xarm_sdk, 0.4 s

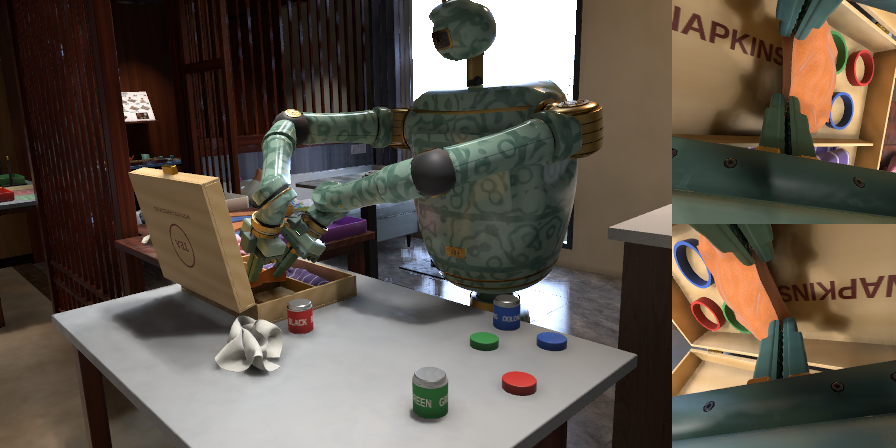R 573 -234 74, 7 -45 -89, 1 90 -45, 2. L 500 -244 64, 50 -40 -77, -2 -89 45, 3. Base. Camera 1170 835 437, -61 -77 -21, -78 63 -5
right.set_servo_cartesian([573.0, -234.1, 73.7, -153.5, 4.0, -178.5])
right.set_gripper_position(17)
left.set_servo_cartesian([500.4, -244.4, 64.0, 149.5, -27.3, 13.8])
left.set_gripper_position(20)
base.move(0.0, 0.0, 0.0)

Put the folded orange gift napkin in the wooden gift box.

right.set_servo_cartesian([574.2, -219.0, 66.9, -156.9, 4.2, -179.3])
right.set_gripper_position(42)
left.set_servo_cartesian([502.4, -228.7, 56.2, 153.7, -28.0, 11.9])
left.set_gripper_position(0)
base.move(-0.1, 0.0, 0.0)
